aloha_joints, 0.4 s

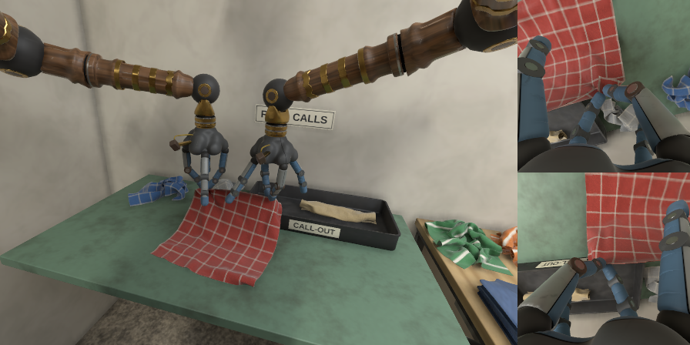R joints 29 84 -113 100 79 -68 35, 636 -69 150, 0 0 -100, 77 63 0, 0, tips 0 -8 179, 128 0 172, 1 11 181, -116 0 177. L joints 42 71 -102 103 68 -83 -2, 635 138 150, -1 0 -100, -40 91 0, 0, tips 0 11 178, 116 0 177, 0 -8 178, -124 0 174. Torso joints 478. Base. Camera -42 -196 485, 90 22 -36, 26 -96 6
[0.727, 1.235, -1.781, 1.797, 1.193, -1.454, -0.027, 0.00, 0.000, 0.011, 0.178, 0.116, 0.000, 0.177, 0.000, -0.008, 0.178, -0.124, 0.000, 0.174, 0.514, 1.469, -1.973, 1.751, 1.379, -1.194, 0.611, 0.00, 0.000, -0.008, 0.179, 0.128, 0.000, 0.172, 0.001, 0.011, 0.181, -0.116, 0.000, 0.177, 0.478, 0.000, 0.000, 0.000]

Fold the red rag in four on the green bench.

[0.677, 1.246, -1.771, 1.701, 1.209, -1.426, -0.094, 0.00, 0.000, 0.003, 0.173, 0.116, 0.000, 0.177, 0.000, 0.004, 0.170, -0.129, 0.000, 0.171, 0.489, 1.465, -1.972, 1.656, 1.410, -1.177, 0.551, 0.00, 0.000, 0.003, 0.173, 0.129, 0.000, 0.171, 0.000, -0.009, 0.169, -0.116, 0.000, 0.176, 0.476, 0.000, 0.000, 0.000]
